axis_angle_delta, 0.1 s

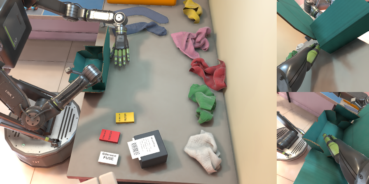R 402 -114 774, -21 -19 -96, 0 98 -20, 29, tips 55 104 74, 27 143 96, 5 153 102, -17 144 98, -39 123 85. L 529 130 746, 2 -31 -95, -8 95 -31, 29, tips 54 -104 75, 27 -144 97, 4 -153 102, -18 -145 98, -40 -121 88. Base. Camera 699 -933 1853, -3 61 -79, 100 6 0

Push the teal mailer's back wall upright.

right position: -0.2 -0.3 -1.1; rotation: -0.96 0.28 -0.07 4.8; gripper: 1.4; thumb: 0.0 0.0 0.0; index: 0.0 0.0 0.0; middle: -0.9 -1.1 1.0; ring: -0.3 -0.1 0.1; little: 0.0 -0.1 0.0
left position: -0.1 0.0 0.1; rotation: -0.46 0.10 -0.88 0.8; gripper: 2.9; thumb: 0.1 0.1 -0.1; middle: 0.0 0.0 0.1; ring: 0.0 0.1 0.1; little: -0.1 -0.2 -0.3
base: 0.0 0.0 0.0
